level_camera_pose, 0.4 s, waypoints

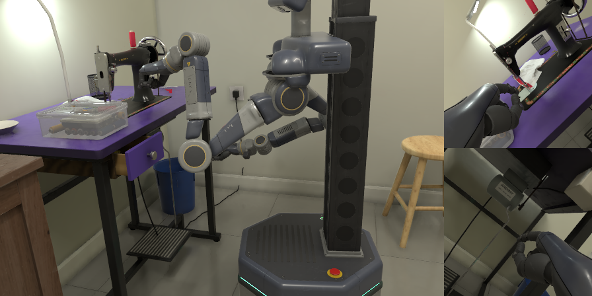R -72 608 1624, -62 76 20, -74 -65 20, 0, tips 33 78 95, 29 110 121, 5 40 64, -10 38 58, -22 38 54. L -228 228 1221, -31 93 18, 80 36 -48, 0, tips 33 -78 95, 29 -110 122, 5 -40 64, -10 -37 59, -22 -37 54. Base. Camera 1067, -2 32 95, 100 5 0
R482652656438576520426435520000t500500500i500500500m500500500r500500500l500500500 L443557555469593518580536452000t500500500i500500500m500500500r500500500l500500500 B500500500

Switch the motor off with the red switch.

R492620661415541534464409520000
